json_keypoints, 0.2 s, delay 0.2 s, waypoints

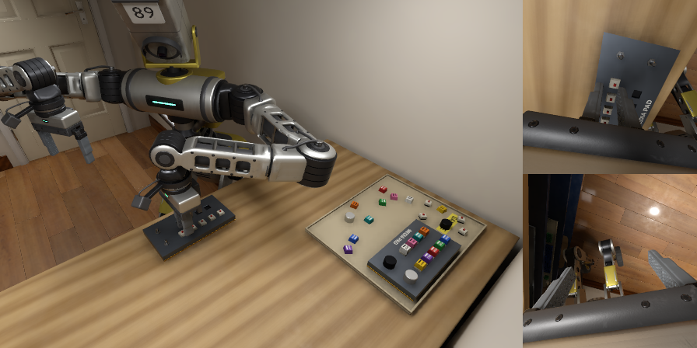R 306 -175 138, 0 0 -100, 0 -100 0, 110. L 366 182 48, 0 0 -100, -52 -85 0, 21. Base. Camera 775 509 563, -76 -26 -59, -32 95 0
{"right": {"points": [306.2, -175.2, 258.0, 306.0, -109.9, 138.2, 305.9, -239.9, 137.8]}, "left": {"points": [365.3, 182.3, 168.2, 354.7, 164.4, 48.2, 376.3, 199.8, 48.2]}, "base": [0.0, 0.0, 0.000]}

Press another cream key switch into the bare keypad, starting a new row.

{"right": {"points": [305.8, -173.8, 257.9, 305.6, -108.5, 138.0, 305.6, -238.5, 137.8]}, "left": {"points": [342.0, 225.2, 175.1, 331.2, 207.9, 55.0, 352.4, 243.5, 55.2]}}
